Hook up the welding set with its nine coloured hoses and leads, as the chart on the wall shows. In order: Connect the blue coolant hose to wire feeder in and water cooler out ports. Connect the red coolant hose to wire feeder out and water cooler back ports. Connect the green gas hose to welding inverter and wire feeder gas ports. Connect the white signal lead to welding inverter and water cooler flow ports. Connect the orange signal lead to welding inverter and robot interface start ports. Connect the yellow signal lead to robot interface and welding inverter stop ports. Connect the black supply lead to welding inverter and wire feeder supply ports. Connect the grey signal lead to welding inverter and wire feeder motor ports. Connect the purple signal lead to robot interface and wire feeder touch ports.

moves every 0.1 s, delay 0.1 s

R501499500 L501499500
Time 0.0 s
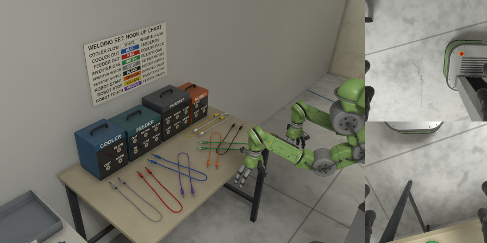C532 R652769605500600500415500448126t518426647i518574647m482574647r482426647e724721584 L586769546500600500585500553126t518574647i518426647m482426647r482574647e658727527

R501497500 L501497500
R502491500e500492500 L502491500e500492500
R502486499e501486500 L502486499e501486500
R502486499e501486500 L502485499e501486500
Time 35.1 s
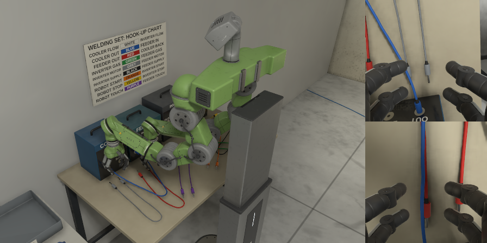C532 R462789596499600500417500444044t519470647i518530647m482530647r482470647e540733596 L422766559500600500419500441044t519530647i518470647m482470647r482530647e491722530

hold
R489500502t500506500i500495500m500494500r500506500
R476502503500501500500
R471509504t500506500i500495500
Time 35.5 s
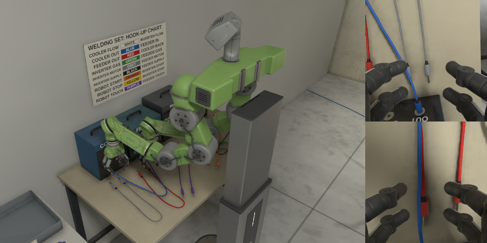C532 R459789597500600500417500444039t519473647i518528647m482528647r482472647e538732596 L422765559500600500419500441044t519530647i518470647m482470647r482530647e491722529

R476518504500501500500t500502500i500499500m500498500
R490523505t500507498i500490497m500490497r500510497
R506522507t500502500i500498500m500498500r500502500
R519516512t500505498i500493498m500493498r500507498
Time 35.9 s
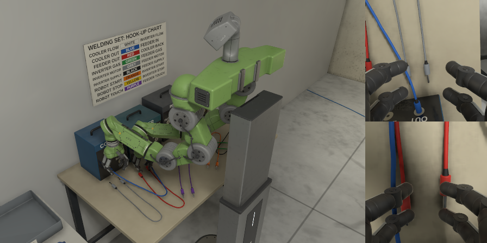C532 R451798599501600500417501445026t519479646i518521646m482521646r482480646e527729597 L422766559500600500419500441044t519530647i518470647m482470647r482530647e491722529

R522508514499500501500t500498501i500502501m500502501r500497501
R515511509498500499500m500502501r500497501
R506517504497500498500r500494502
R501513501
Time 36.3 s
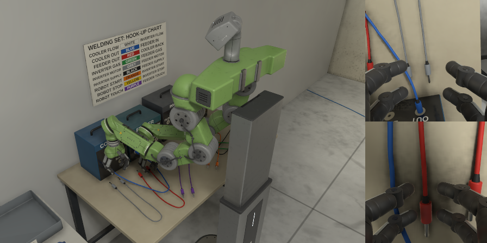C532 R458803603502600498417500445026t519479647i518521646m482521646r482480646e533733599 L423765559500600500419500441044t519530647i518470647m482470647r482530647e491722529

Rr500495501
Rt500503500i500498500m500498500r500501501
Rt500506500i500496501m500496501r500503501
hold
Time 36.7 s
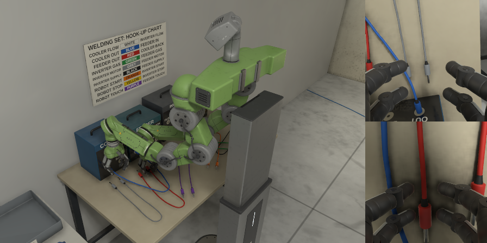C532 R457805603502600497417500445026t519480647i518521646m482520646r482479646e533733599 L422766559500600500419500441044t519530647i518470647m482470647r482530647e491722529

Rt500506500i500495500m500496500r500504500
Rt500505500i500494500m500495500r500505500
Rt500505500i500494500m500495500r500505500
Rt500505500i500494500m500495500
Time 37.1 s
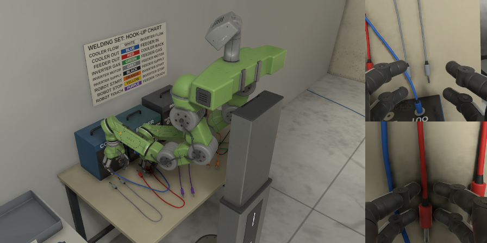C532 R457805603502600497417500445012t519487647i518515647m482516646r482482646e533733599 L422766559500600500419500441044t519530647i518470647m482470647r482530647e491722530

Rt500505500i500494500m500495500r500504500
Rt500506499i500494499m500495500r500504500
Rt500506500i500494500m500501500r500502500
Rt500506499i500493499m500501500r500499500
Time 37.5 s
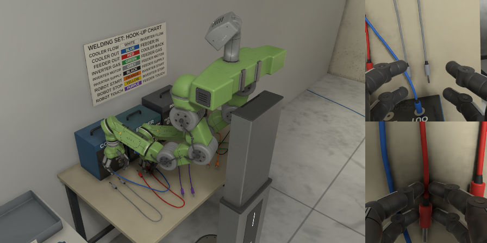C532 R457804603501600497417500445003t519491647i518510647m482513647r482484647e533733599 L422766559500600500419500441044t519530647i518470647m482470647r482530647e491722530

Rt500505499
Rt500508496i500489495m500490497r500509497
Rt500519489i500474485m500475488r500525489
Rt500529482i500461473m500463477r500537478
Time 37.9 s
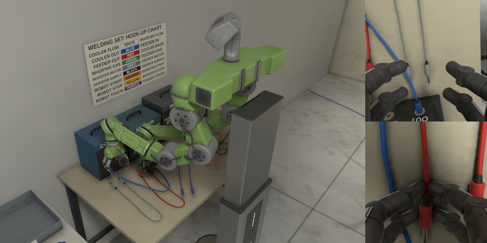C532 R457804603502600497417500445003t519492648i518510648m482513646r482485646e532733599 L422766559500600500419500441044t519530647i518470647m482470647r482530647e491722530

Rt500531480i500458470m500461474r500539475
Ri500459471r500538476
hold
hold
R499494497501500501500
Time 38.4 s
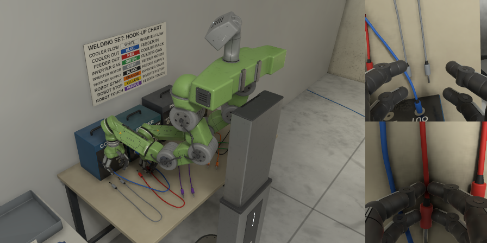C532 R457805603502600497417500445001t519493647i518509647m482512646r482487645e532733599 L422766559500600500419500441044t519530647i518470647m482470647r482530647e491722530

R496484494503500502500 L503500501
R494470495 L511501507
R499464497501501501500 L521504514
R508461502500503500500 L533507523
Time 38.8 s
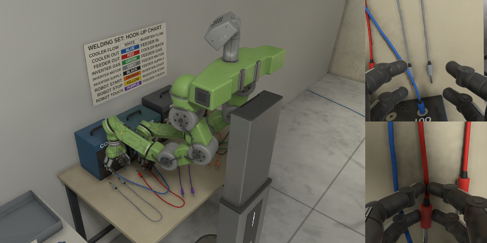C532 R455796601500600499417500445001t519493647i518509647m482512646r482487645e533732598 L425766561500600500419500441044t519530647i518470647m482470647r482530647e492722529

R519464505500506500500 L541511530
R531472509500511500500e524499502 L543517532e519512496
R540481512500515499500e516500502 L540525529e516514495
R543485513500516499500 L535533525
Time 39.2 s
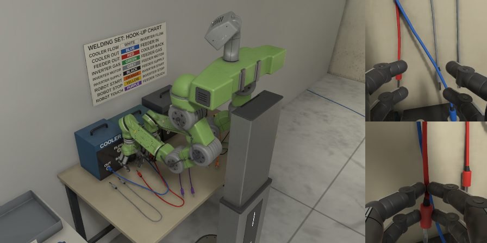C532 R465783604499600499411499455001t519493647i518509647m482512646r482487645e539731598 L441773573499600499419499441044t519530647i518470647m482470647r482530647e501725528

R542487512500515500500 L529539521
R535489509500513499500 L521534515
R525492507500510498500 L514524509
R513496504 L507513504
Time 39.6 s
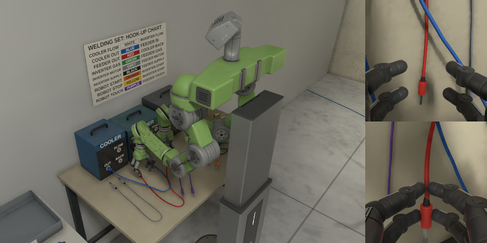C532 R480777608499600499403499474000t518493647i518509647m482512646r482487645e554734598 L452787581500600499419499441044t519530647i518470647m482470647r482530647e505731526

Re503495500 L502504501e501503499
Re500496500 Le500501500
L500499500
hold
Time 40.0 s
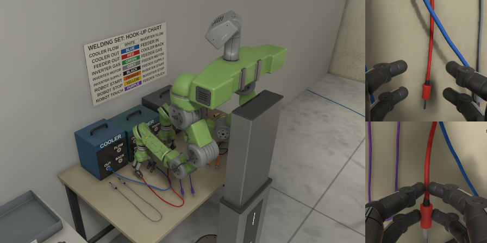C532 R482777609500600499403500477000t518493647i518509647m482512646r482487645e556732598 L453789582500600499419500441044t519530647i518470647m482470647r482530647e505732525

hold
L495508507500502500500t500497500i500503500m500503500r500497500
L488518514499504499500t500495500i500505500m500505500r500495500
L486524516498505499500r500495500
L487526513498504499500t500495500i500505500m500505500r500495500
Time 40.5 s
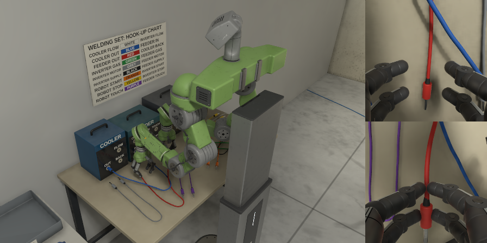C532 R483777609500600499403500477000t518493647i518509647m482512646r482487645e556733598 L451793585501600499418500443040t519528647i518472647m482472647r482528647e502733529

L493525508t500499500i500501500m500501500r500499500
R502499499 L498520503t500492498i500511497m500511497r500488497
L501512500501501501500t500498500i500502500m500502500r500498500
L502503499t500494498i500509497m500509497r500490497
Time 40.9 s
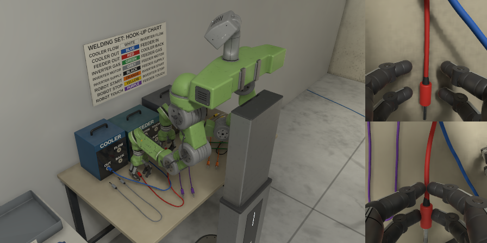C532 R482777609500600499403500477000t518493647i518509647m482512646r482487645e556733598 L447804589502600496416500446030t519523646i518477646m482477646r482523646e498734534

Lt500502501i500498501m500497501r500504501
L501501499t500499501i500500501m500500501r500500501
Lt500498501i500501502m500501502r500499502
hold
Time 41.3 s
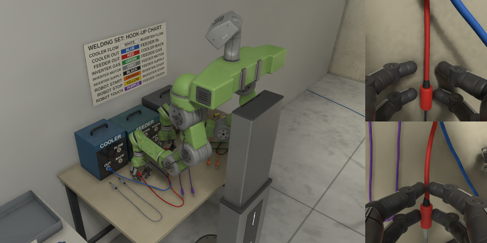C532 R483777609500600499403500477000t519493647i518509647m482512646r482487645e556732598 L447805589501600497415500447024t519520646i518481646m482481645r482518645e498735534

Lt500495500i500504500m500503501r500497501
Lt500496500i500505500m500504500r500496500
Lt500496500i500505500m500504500r500495500
Lt500495500i500505500m500504500
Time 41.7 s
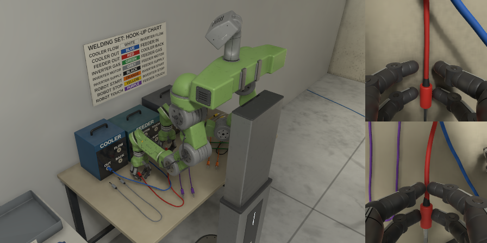C532 R483777609500600499403500477000t518493647i518509647m482512646r482487645e556733598 L447804589501600498415500447015t519515646i518484646m482483646r482515646e498735533

Li500505500m500499500r500501500
Lt500496500i500505500m500499500r500501500
Lt500495500i500505500
Li500505500
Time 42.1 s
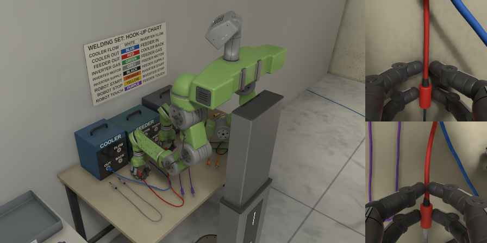C532 R482777609500600499403500477000t518493647i518509647m482512646r482487645e556733598 L447804589501600498415500447005t519510646i518490647m482484646r482514646e498735533

Lt500495500i500506500
Lt500494500
Lt500494497i500509496m500506498r500494498
Lt500482490i500525486m500523490r500477489
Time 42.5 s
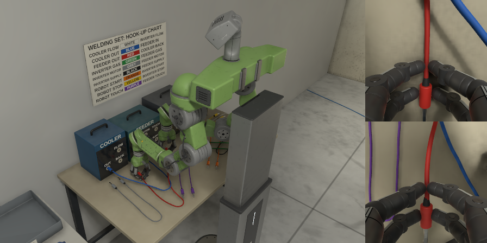C532 R483777609500600499403500477000t518493647i518509647m482512646r482487645e556732598 L447804589501600497415500447002t519509648i518491648m482484646r482515646e498735534

Lt500472482i500538474m500536480r500464479
Rm500462475 L501500499t500469480i500542470m500538476r500461475
L502490499r500462476
L502478499501500501500m500537477
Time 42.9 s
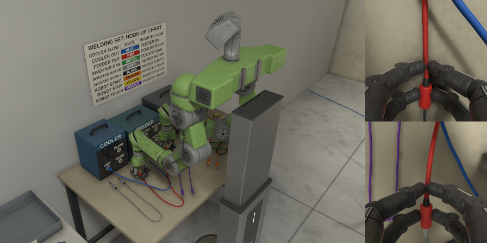C532 R482777609500600499403500477000t518493647i518508647m482512646r482487645e556733598 L447804589502600497415500447001t519508647i518492647m482487645r482512645e498735534

L501465500502500501500
L501457500502500501500
L500453502
R501498500 L498453505
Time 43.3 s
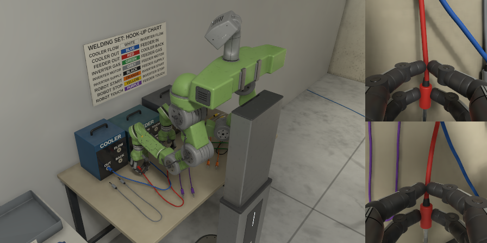C532 R482777609500600499403500477000t518493647i518508647m482512646r482487645e556732598 L447791589500600500415500447000t519508647i518492647m482487645r482512645e499732532

R499489503 L497453508500500500500
R498479506 L496452510
R497468508 L496452509
R497460511 L496452507
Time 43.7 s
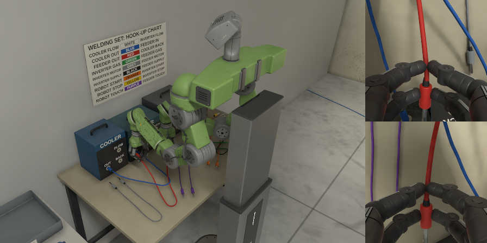C532 R482772610500600499403500477000t518493647i518508647m482512646r482487645e555730599 L446771592499600501415500447000t519508647i518492647m482487645r482512645e497724535

R498456514501499500500 L493455498500496499500
R502459517501498500500 L489462487500491499500
R509468525500494500500 L485479473499486500500
R516479533500489500500 L484496464499484500500
